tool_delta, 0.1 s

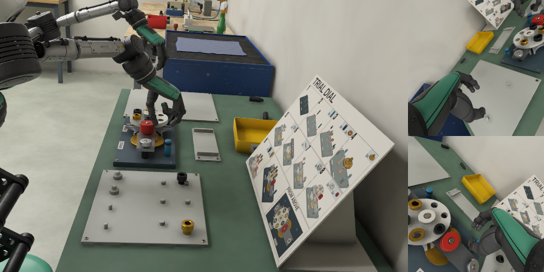R -73 414 1031, 0 100 0, 95 0 31, 29, tips 15 25 124, 24 69 125, 6 69 125, -10 39 64, -21 39 59. L -155 369 1439, 1 100 0, -93 0 37, 45, tips 15 -16 124, 24 -76 125, 6 -76 125, -10 -41 66, -21 -39 60. Base. Camera 505, 3 40 92, 100 -9 0

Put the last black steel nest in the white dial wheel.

R447503503500500490501t499499500i500500500m500501500r500501502l500500501 L500500500500500500501t500500500i500500500m500499500r500500500l500500500 B500500500
